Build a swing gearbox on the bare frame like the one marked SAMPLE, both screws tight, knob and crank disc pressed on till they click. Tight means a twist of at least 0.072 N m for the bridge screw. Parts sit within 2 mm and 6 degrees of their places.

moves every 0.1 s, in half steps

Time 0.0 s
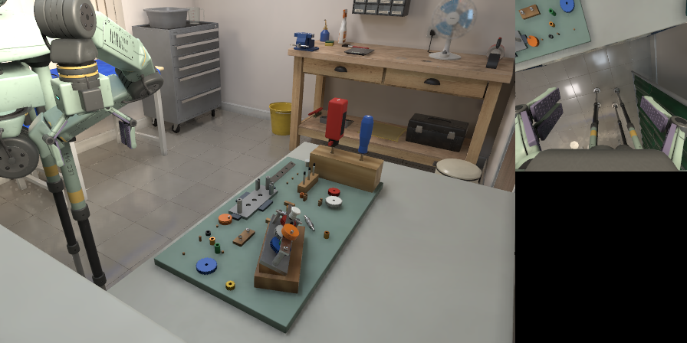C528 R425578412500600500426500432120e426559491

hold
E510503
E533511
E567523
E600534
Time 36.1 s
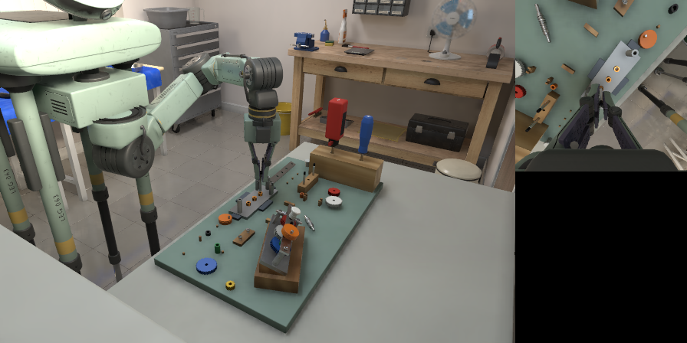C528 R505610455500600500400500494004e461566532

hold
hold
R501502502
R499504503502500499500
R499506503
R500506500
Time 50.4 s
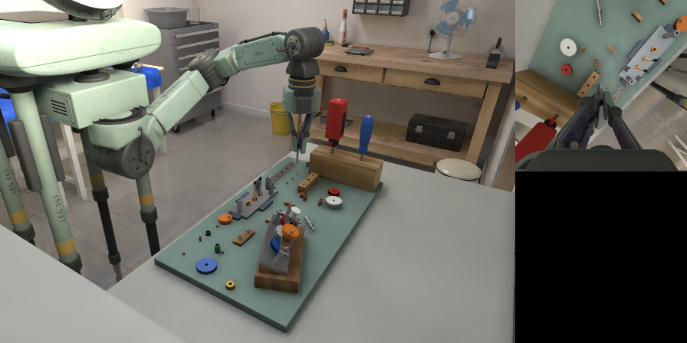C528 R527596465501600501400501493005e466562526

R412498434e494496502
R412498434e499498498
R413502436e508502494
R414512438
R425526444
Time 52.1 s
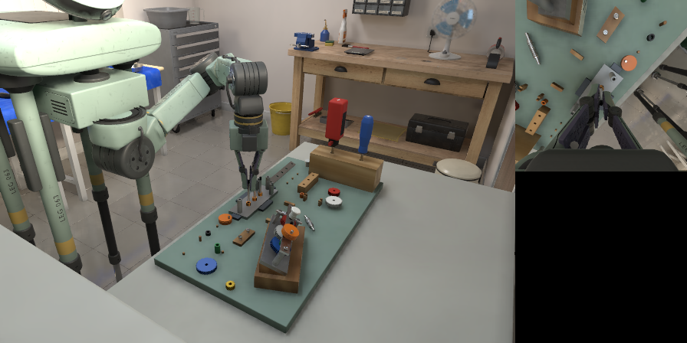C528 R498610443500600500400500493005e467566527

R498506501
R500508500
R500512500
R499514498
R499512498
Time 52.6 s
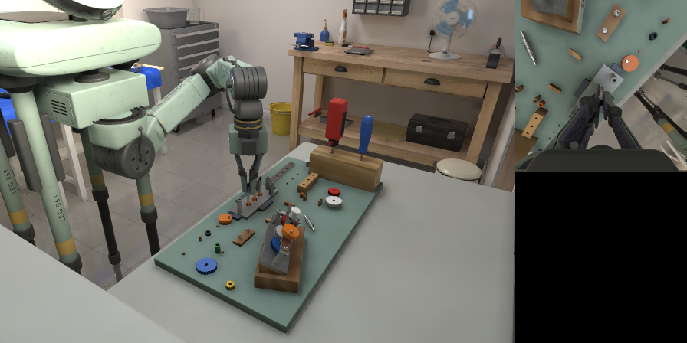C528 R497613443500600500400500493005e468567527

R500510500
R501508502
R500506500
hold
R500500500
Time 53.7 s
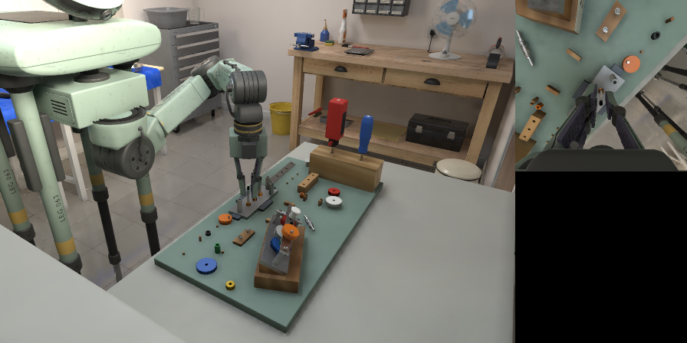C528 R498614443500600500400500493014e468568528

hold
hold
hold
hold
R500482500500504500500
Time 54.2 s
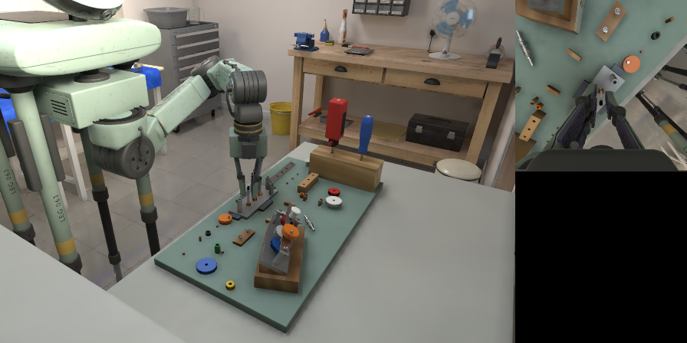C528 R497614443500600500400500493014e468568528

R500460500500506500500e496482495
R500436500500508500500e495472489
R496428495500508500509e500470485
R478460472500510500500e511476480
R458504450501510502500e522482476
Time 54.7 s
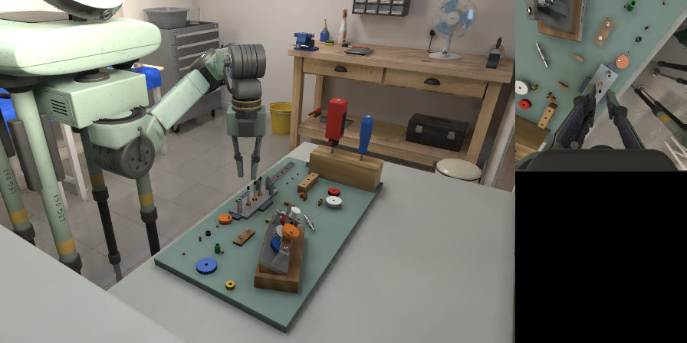C528 R496601441501600500400501500021e468562525

R448538437501510502500e531488470
R446552438500510500500e538496467
R446556438500510500500e559520460
R447554440498510501500e562524455
R454550445498510501500e556522453
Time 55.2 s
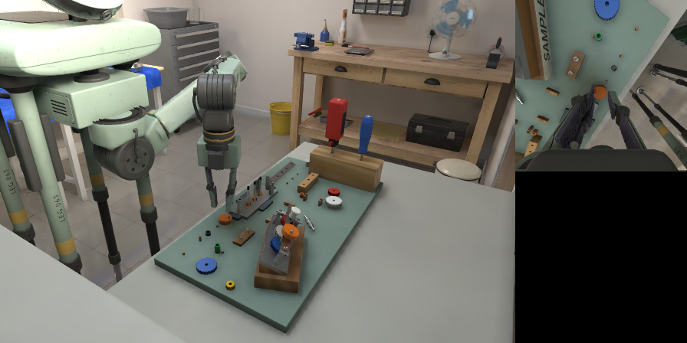C528 R482613425500600500400500509023e481563514

R459544454498510501500e556530453
R472534468498510501500e544530465
R484524483e524518479
R492514492500504500500e510506492
hold
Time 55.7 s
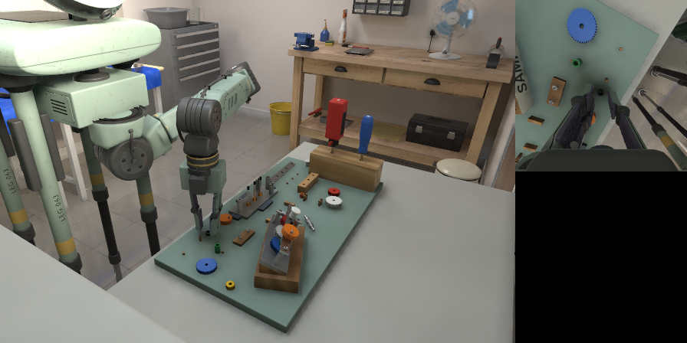C528 R475622417500600500401500516023e490567506

R502502499
hold
R500500500
hold
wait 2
R500506500
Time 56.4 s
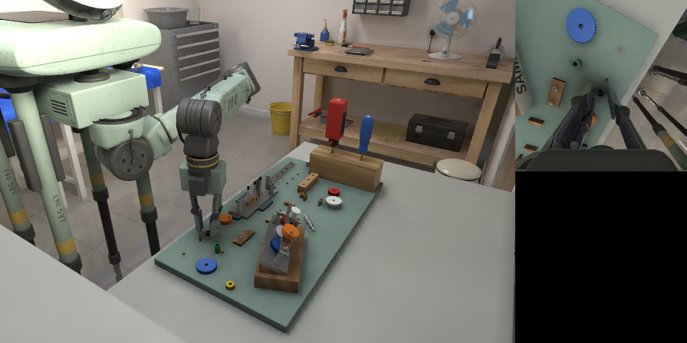C528 R475622417500600500401500517023e490567506

R500512500
R500514500
R500514500
R500510500
R500506500
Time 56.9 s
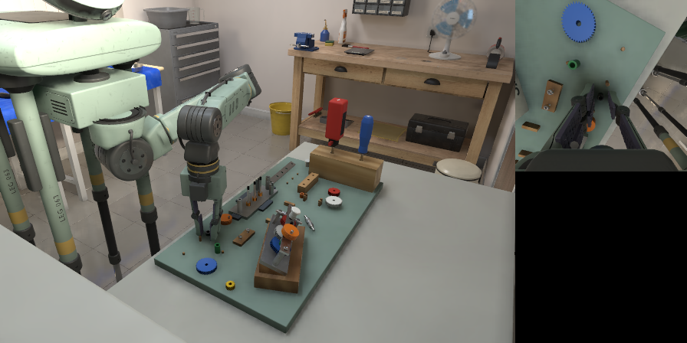C528 R475625417500600500401500517023e491569506

hold
hold
R500500500500500500490
R500500500500500500490
R500500500500500500490
R500500500500500500481
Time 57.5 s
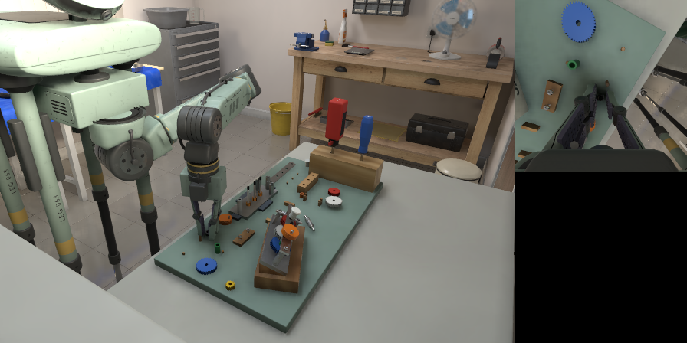C528 R475625417500600500401500517013e491569506

hold
hold
hold
hold
hold
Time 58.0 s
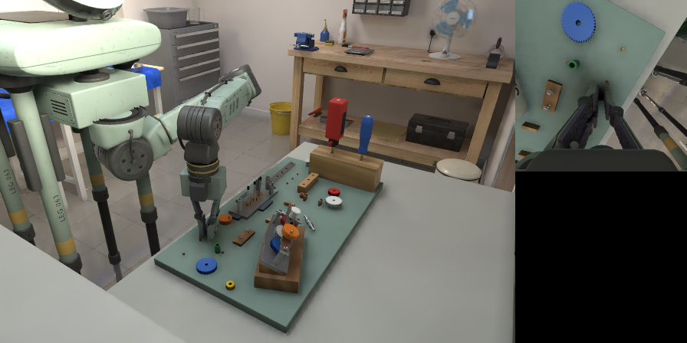C528 R475625417500600500401500517008e491569506

hold
R501482502500498500500
R505460507500496500500
R515444522500492500500
R529440540500490500500e465492540
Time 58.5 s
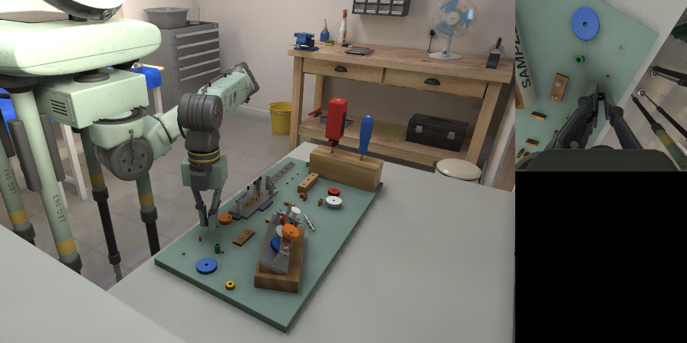C528 R477618419500600500401500513008e488567508

R547448561501490502500e456508557
R556464574501490502500e454522562
R559476580500490500500e451526559
R559482582502490499500e433498558
R559484582502490499500e430488550
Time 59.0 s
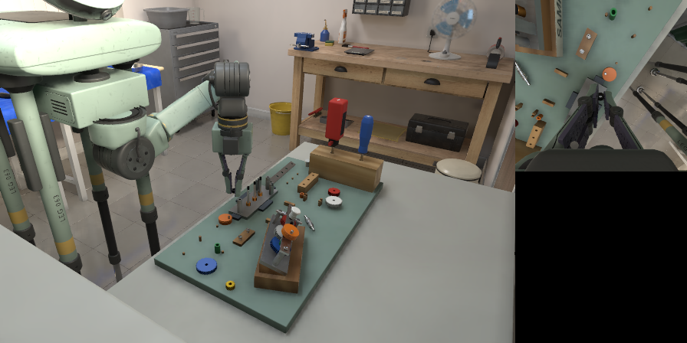C528 R491608438499600499400499504008e474571524

R562486583502490499500e428478540
R556494574502490499500e444488532
R545500562502490499500e465502521
R530508542501492497500e480510515
R515514522501494497500
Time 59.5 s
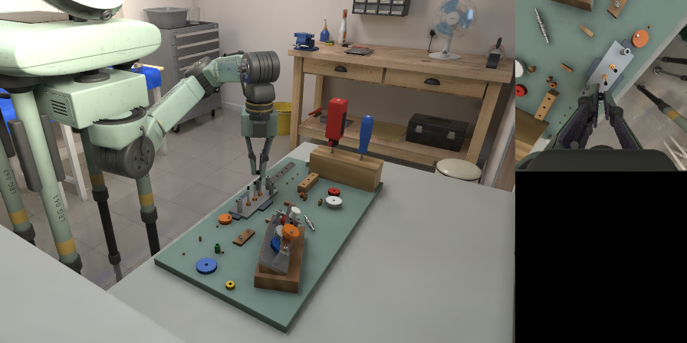C528 R504607456499600499400499495008e462570532

R508514508502496499500
R503508501
hold
hold
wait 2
R500502500
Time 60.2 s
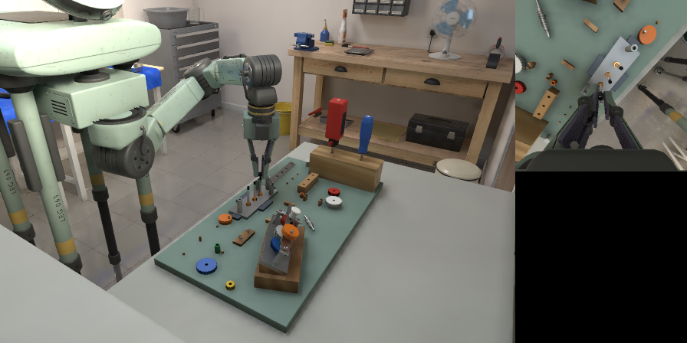C528 R505609457500600500400500493008e462570533

R500504500
R500508500
R500510500
R500514500
R500520500
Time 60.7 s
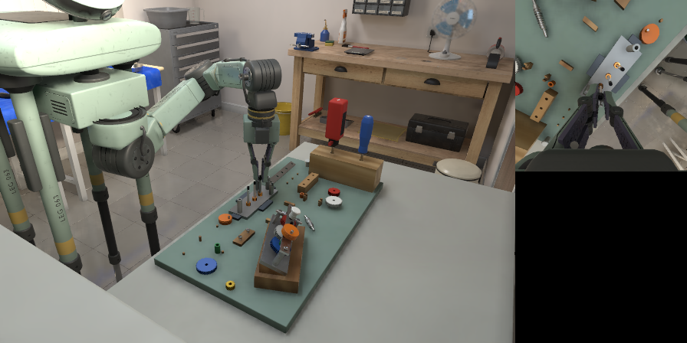C528 R505612457500600500400500493008e462572533

R500528500
R500532500
R500530500e498512505
R500528500e496508506
R500522500
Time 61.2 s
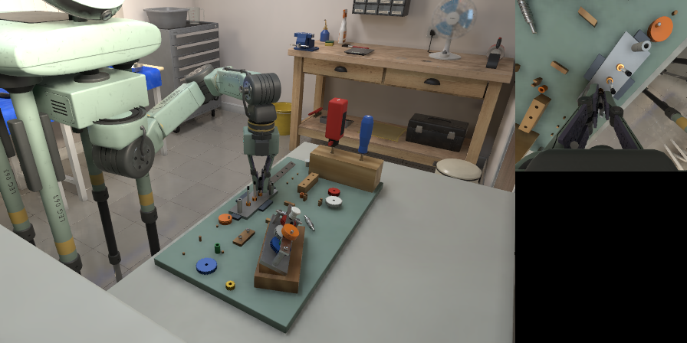C528 R505619457500600500400500494008e462575534

R500516500
R500508500
R500506500
hold
hold
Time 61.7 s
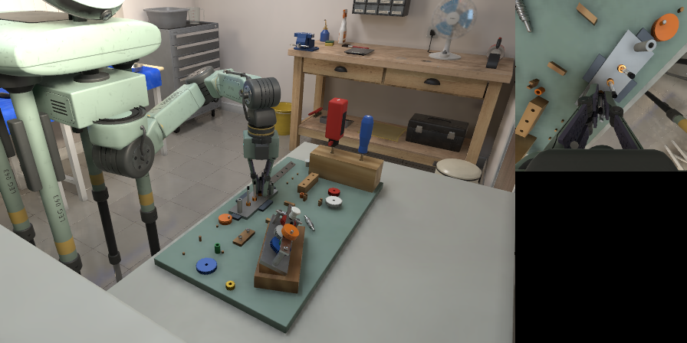C528 R505621457500600500400500493008e462577535

hold
R500500500500500500510
R500500500500500500509
hold
hold
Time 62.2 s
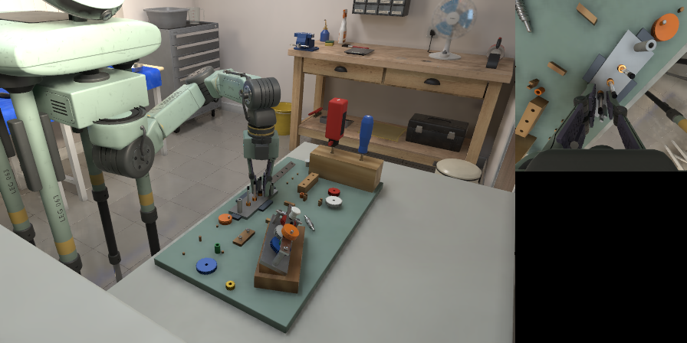C528 R505621457500600500400500493017e462577535

hold
hold
R500480500
R499456498
R498432496e500464489
R497420488e503454481
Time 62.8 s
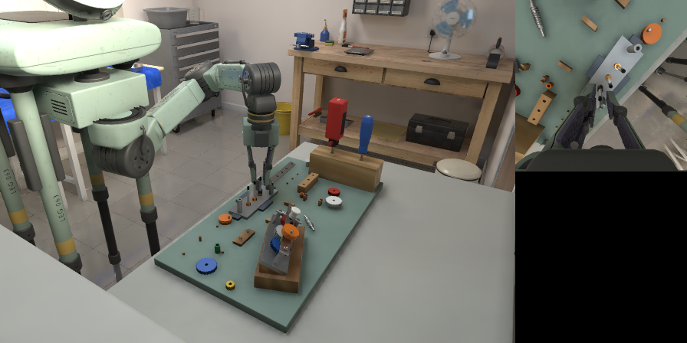C528 R505611456500600500400500493017e462573533

R492446454e524454469
R485484415500500500509e548462454
R483512397e561466443
R483520395e562468436
R480522394e575490430
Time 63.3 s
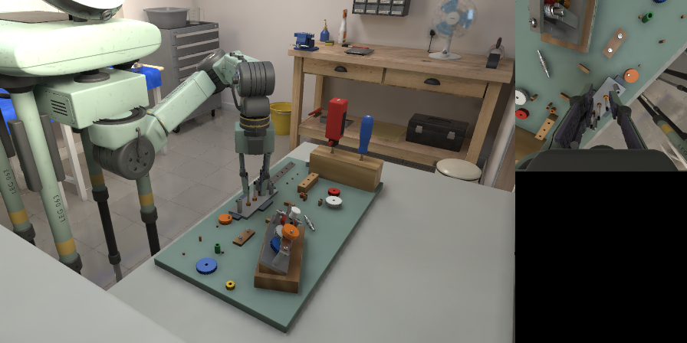C528 R501608433500600501400500493026e474562521

R480522394e583508423
R482524393e577508419
R482522393e577516408
R481522391e569514405
R479524392e557508401
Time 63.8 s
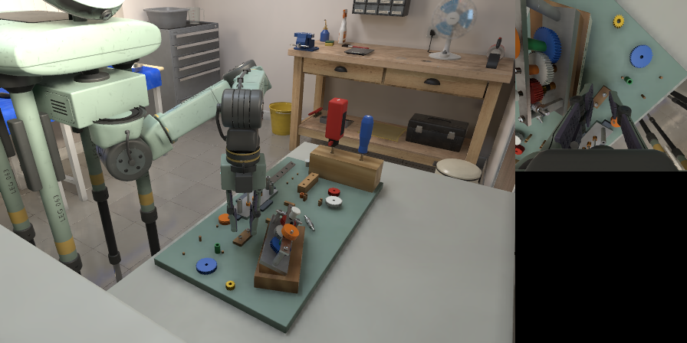C528 R495615405500600501400500493026e494564497

R481522395e553520398
R482520397e546524397
R485520407e531512407
R488518423e518504423
R490516444e510500446
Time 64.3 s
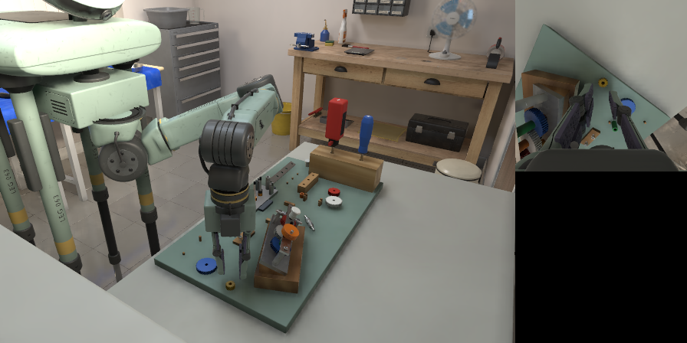C528 R491620381500600501400500494026e504567471

R495514467
R498508486
R500506496
hold
hold
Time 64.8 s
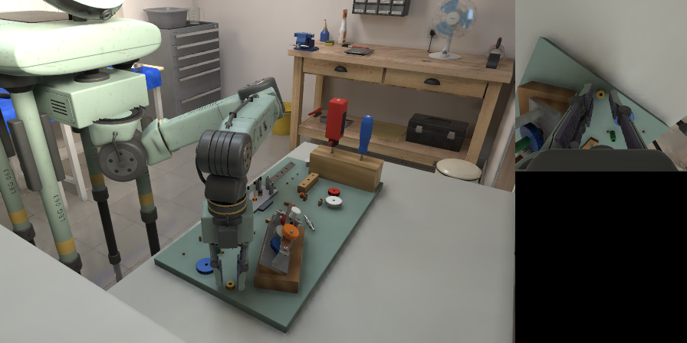C528 R491622378500600500400500493026e505567466

hold
R498506501
R499512503
R501516502
R500514500
R500510500
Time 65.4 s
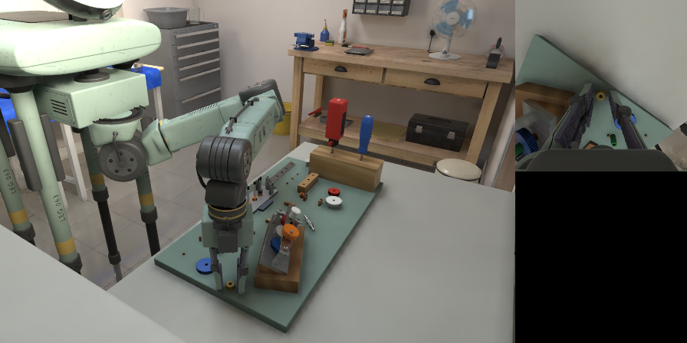C528 R490624378500600500400500493026e506569467

R500506500
hold
hold
R500500500500500500474
hold
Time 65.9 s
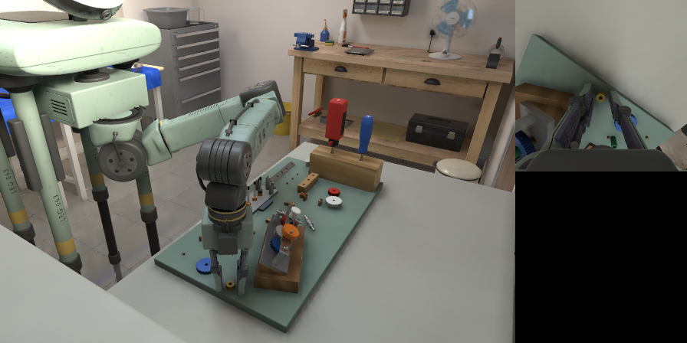C528 R490625378500600500400500493025e506569467

hold
hold
hold
hold
hold
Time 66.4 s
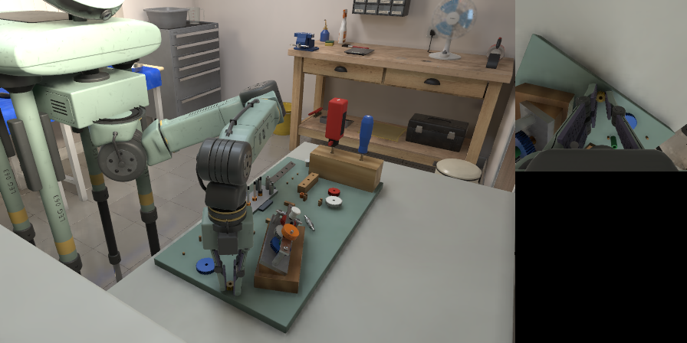C528 R490625378500600500400500493013e506569467

hold
hold
hold
R502490516
R506480536
R512474560e485492564
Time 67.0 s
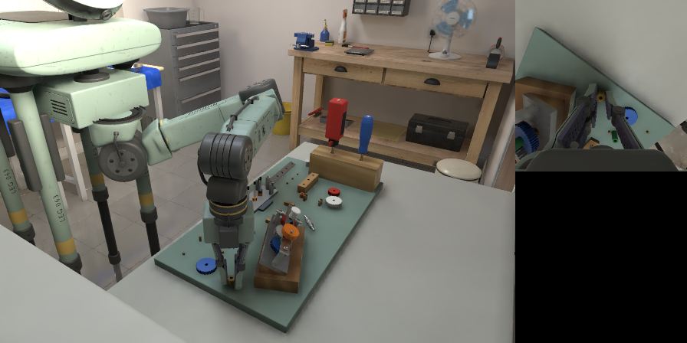C528 R491623382500600500400500493012e505569471

R516476580e480494582
R518474596e473500598
R518474601e469508597
R518476603e462512596
R519476605e455514596
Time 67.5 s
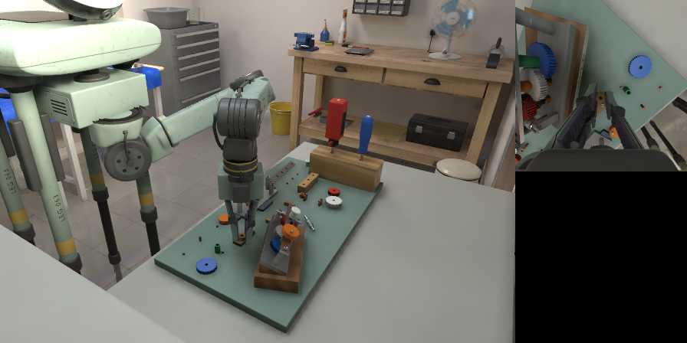C528 R496616406500600499400500493012e497570496

R518476603e452516589
R518476601e446512585
R518476603e428490583
R519476605e422488579
R518476603e419486570
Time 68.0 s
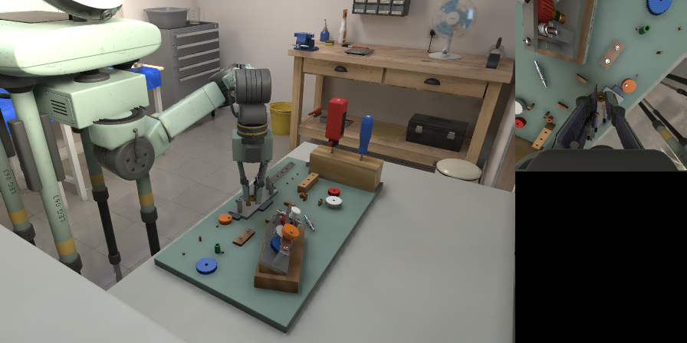C528 R500610434500600499400500493012e480571519

R520478600e419488561
R516484593e431502552
R513494579e439502540
R511506552e453492523
R508512529e469486513
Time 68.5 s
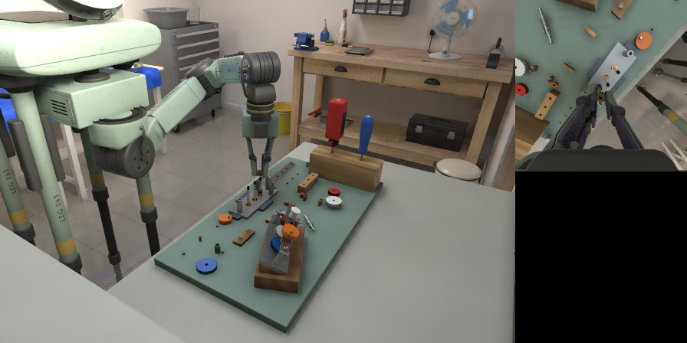C528 R504607456500600500400500493012e462570532

R504512509e485492506
Re494498502
R500502500
hold
hold
R500502500
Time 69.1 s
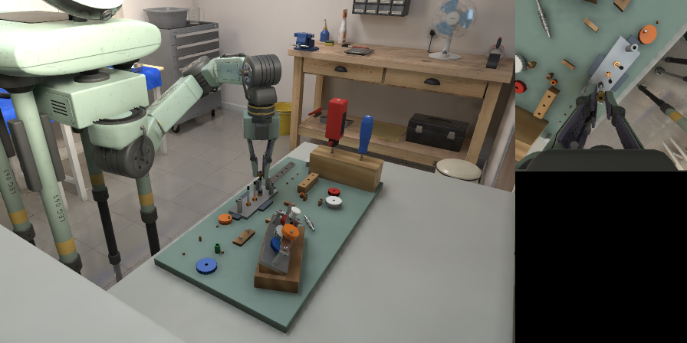C528 R505609457500600500400500493012e460569533

R500504500
R500506500
R500510500
R500518500
R500526500
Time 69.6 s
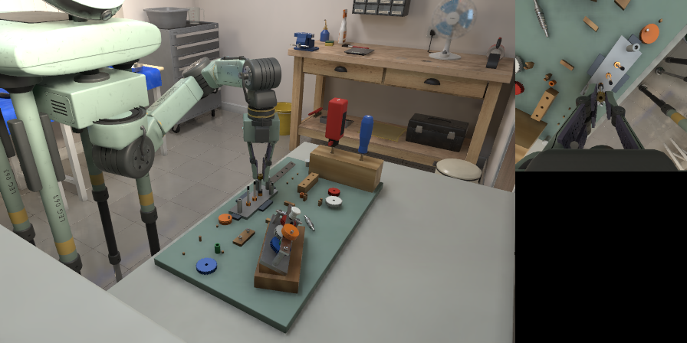C528 R505611457500600500400500493012e461570533

R500530500
R500530500
R500526500
R500518500
R500512500
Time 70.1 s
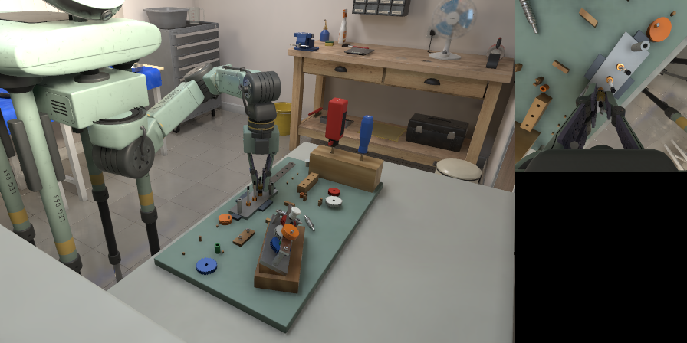C528 R505618457500600500400500493012e461574534

R500508500e496496502
hold
hold
hold
R500500500500500500510
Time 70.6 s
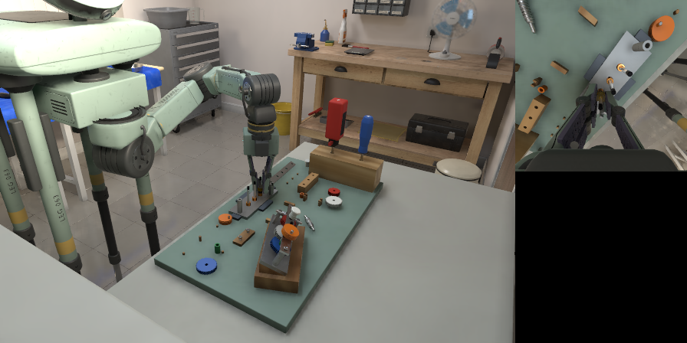C528 R505619457500600500400500493012e461574534

R500500500500500500508
hold
hold
hold
hold
R500478500
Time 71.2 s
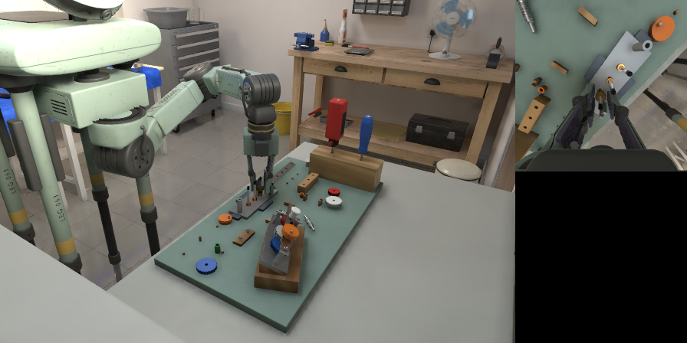C528 R505619457500600500400500493021e461574534

R500454500500504500500
R498428496500506500500
R493422483500508500529e507460480
R479450450500508500500e522456469
R466494417501508502500e542464459
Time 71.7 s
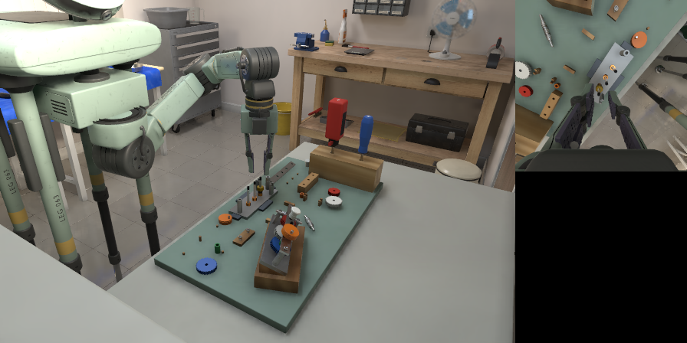C528 R503604452501600500400501499027e463566530

R459522400501508502500e553470450
R457528396500508500500e561476443
R458528398500506500500e578502438
R457530396498508501500e583506427
R459530396498508501500e582510416
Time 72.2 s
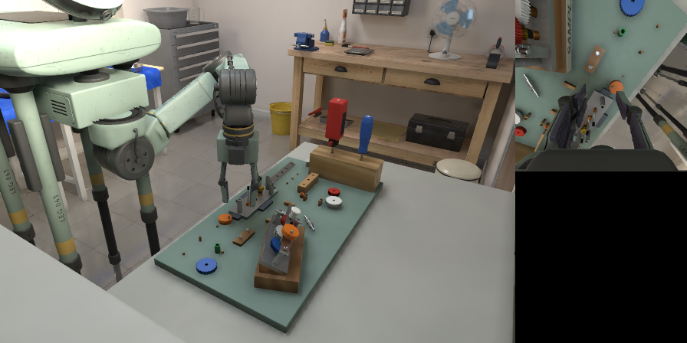C528 R492611425500600501400500506050e481562514

R458528398498508501500e578512410
R458528398498508501500e577524399
R460528397498508501500e571524393
R463526409497508499500e550512401
R469522424497506499500e531500418
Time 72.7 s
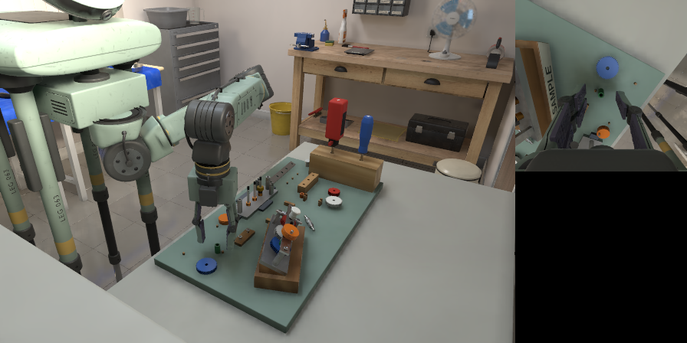C528 R481618399500600501401500513050e499565487

R478518446498506501500e518498443
R489516468498506501500
R496510484
R498506496
hold
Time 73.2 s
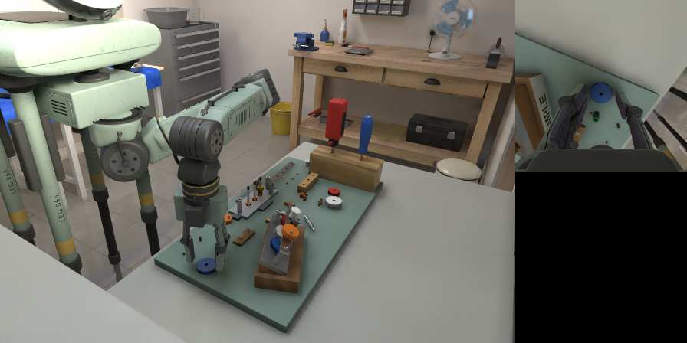C528 R478621391500600500401500517050e502565478

hold
hold
R500506500
R500512500
R500514500
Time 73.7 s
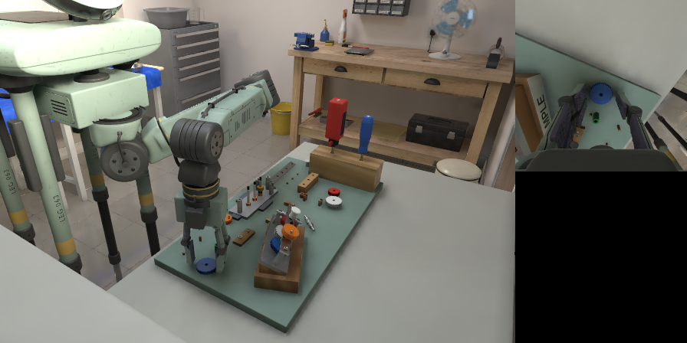C528 R478623391500600500401500517050e502566478

R500512500
R500510500
R500506500
hold
hold
R500500500500500500476
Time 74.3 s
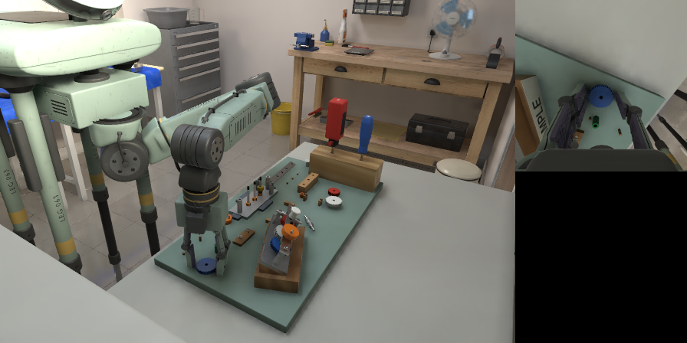C528 R478625391500600500401500517050e503567478

hold
hold
hold
hold
hold
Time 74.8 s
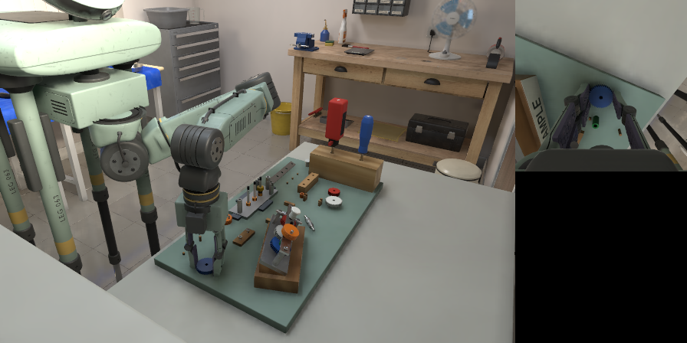C528 R478625391500600500401500517037e503567478

hold
hold
hold
hold
R503482507
R508464518
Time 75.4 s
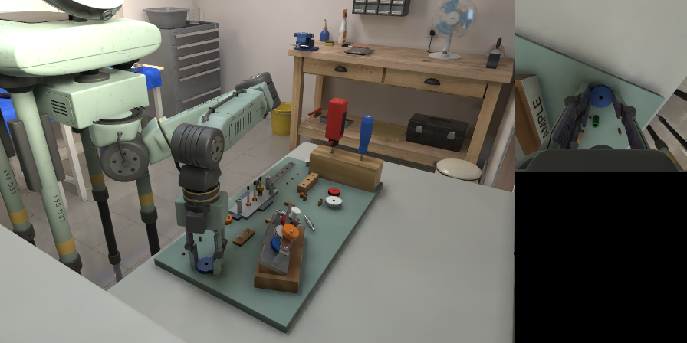C528 R478624391500600500401500517037e503567479

R516462545e482492551
R526470574e473502580
R534474592
R537474601
R535476600e454526594
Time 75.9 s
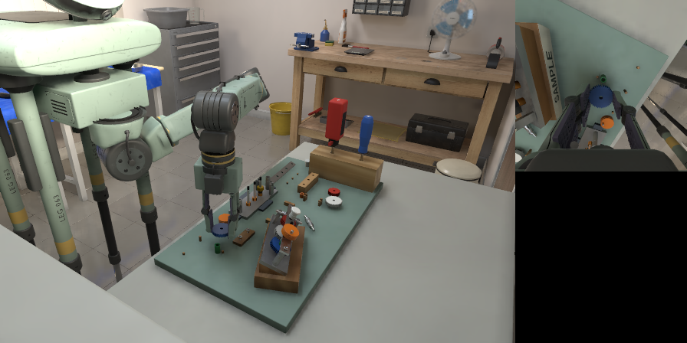C528 R485615411500600499401500517037e495570500

R537478600e446518589
R538476603e427498591
R537478600e423494581
R531480587e423484566
R527484576e433486552
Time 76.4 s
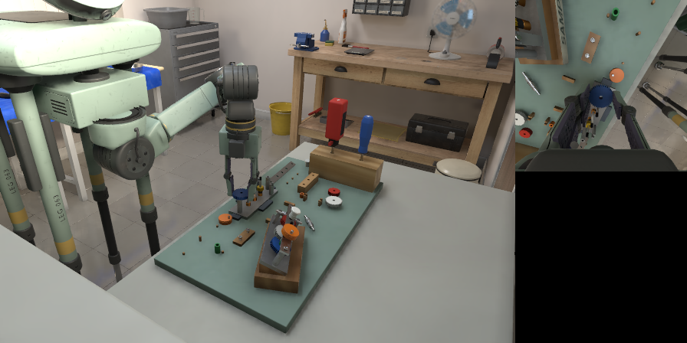C528 R494609436500600499401500517037e477571523

R518490555e455496533
R512498534
R509504516
R504504505
hold
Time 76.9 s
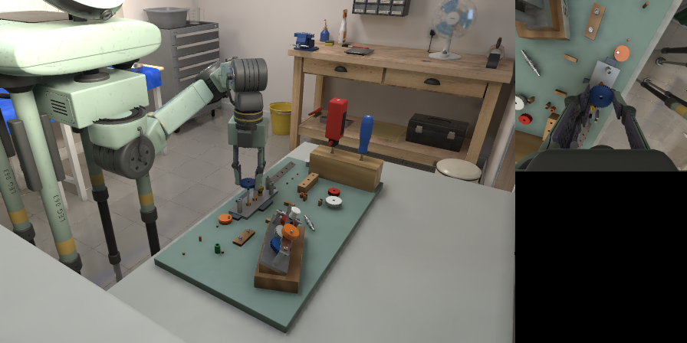C528 R498608445500600500401500517037e470572528

hold
hold
R499502498
R499504498
R500508500
R500510500
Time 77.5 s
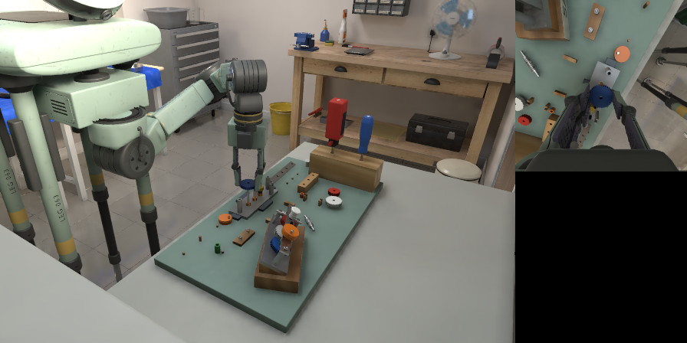C528 R497609445500600500401500517037e471572528

R500514500
R498520501
R498528501
R500532500
R500532500
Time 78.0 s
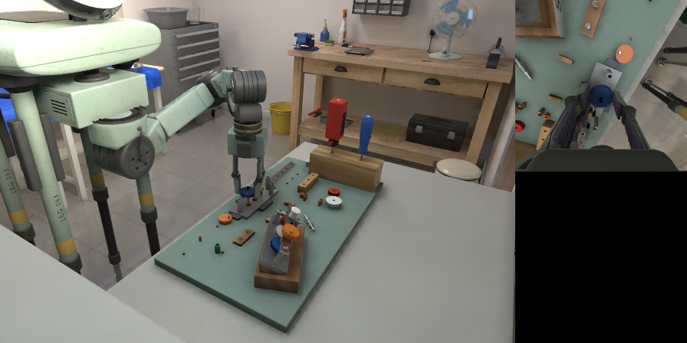C528 R497616445500600500401500517037e471576529

R500528500e497508503
R500520500
R500514500
R500508500
R500506500
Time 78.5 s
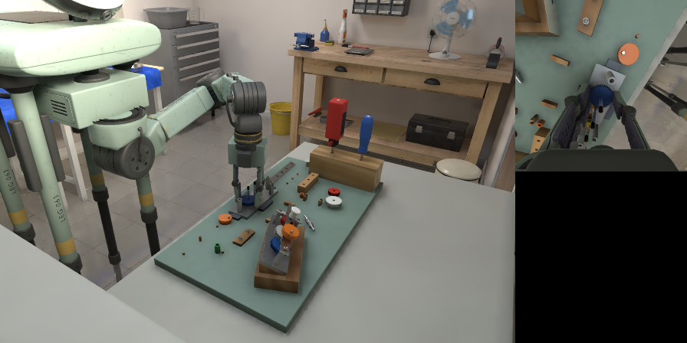C528 R497621445500600500401500517037e471578529

hold
hold
hold
R500500500500500500510
R500500500500500500509
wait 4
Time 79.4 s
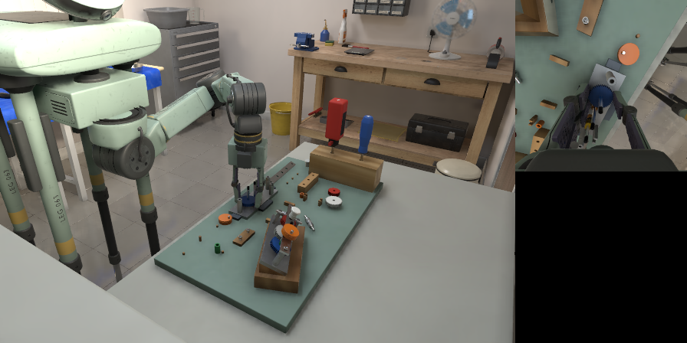C528 R497621445500600500401500517042e471578530

hold
hold
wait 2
R500482500500506500500
R500458500500512500500e490462496
R503434501500516500500e480438493
